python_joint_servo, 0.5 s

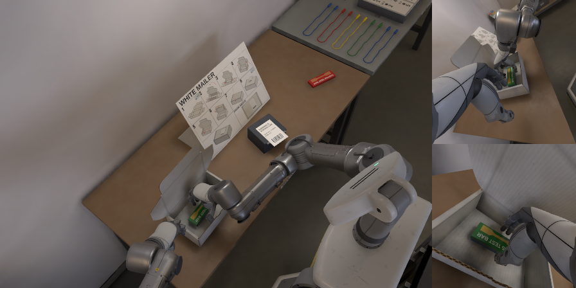R joints 42 24 -67 109 10 -93 82, 578 -5 42, 0 0 -100, 100 -4 0, 56, tips 13 14 134, 26 86 135, 6 86 135, -11 44 71. L joints 84 77 -103 129 86 -21 -5, 529 188 162, 1 -6 -100, -32 95 -6, 62, tips 12 -12 134, 26 -90 136, 7 -90 136, -11 -43 71. Torso joints 754. Base. Camera 96 428 1376, 37 -43 -82, -81 -58 -7
right.servo_j([0.733, 0.410, -1.174, 1.903, 0.180, -1.623, 1.428])
right.gripper.move(0.056)
right.move_thumb(0.013, 0.014, 0.134)
right.move_index(0.026, 0.086, 0.135)
right.move_middle(0.006, 0.086, 0.135)
right.move_ring(-0.011, 0.044, 0.071)
left.servo_j([1.467, 1.336, -1.797, 2.254, 1.501, -0.371, -0.087])
left.gripper.move(0.062)
left.move_thumb(0.012, -0.012, 0.134)
left.move_index(0.026, -0.090, 0.136)
left.move_middle(0.007, -0.090, 0.136)
left.move_ring(-0.011, -0.043, 0.071)
torso.move(0.754)
base.move(0.000, 0.000, 0.000)

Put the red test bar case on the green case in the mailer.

right.servo_j([0.779, 0.472, -1.108, 2.150, 0.265, -1.777, 1.366])
right.move_thumb(0.013, 0.015, 0.134)
right.move_ring(-0.011, 0.043, 0.070)
left.servo_j([1.468, 1.335, -1.796, 2.254, 1.499, -0.372, -0.084])
